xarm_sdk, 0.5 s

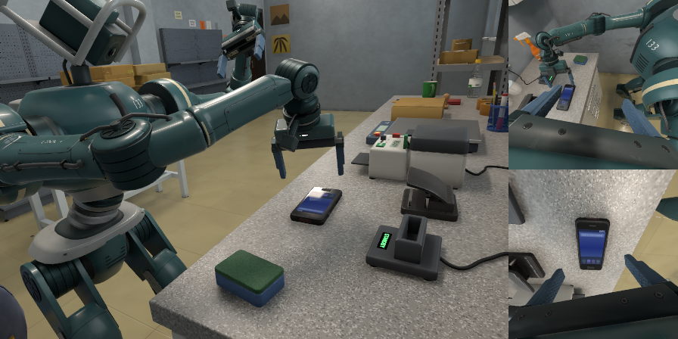R 499 165 102, -3 36 -93, -95 -30 -9, 110. L 252 296 319, 28 -74 -61, -93 -7 -35, 110. Camera 746 -454 345, -50 80 -33, 86 51 -7
right.set_servo_cartesian([498.7, 165.2, 101.7, -174.6, 20.4, -70.8])
right.set_gripper_position(850)
left.set_servo_cartesian([251.5, 296.1, 318.9, -150.4, -45.3, -107.6])
left.set_gripper_position(850)

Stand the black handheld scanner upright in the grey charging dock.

right.set_servo_cartesian([506.2, 192.7, 68.1, -179.8, 24.1, -87.7])
